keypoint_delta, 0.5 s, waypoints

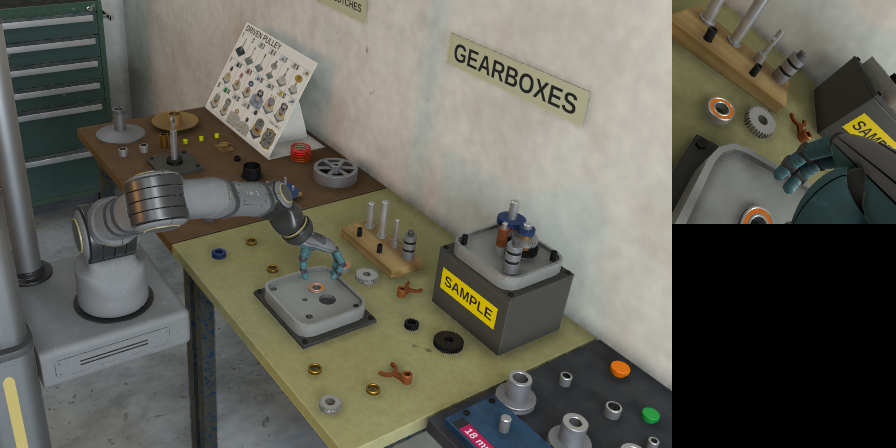R 22 888 1293, 0 100 0, 98 0 21, 45, tips 13 11 104, 20 70 105, 6 67 105. Base. Camera 947, 3 51 86, 100 -6 0

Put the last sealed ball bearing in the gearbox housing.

R544497592495500499504501501t500498500i500499500m500502500 B500500500
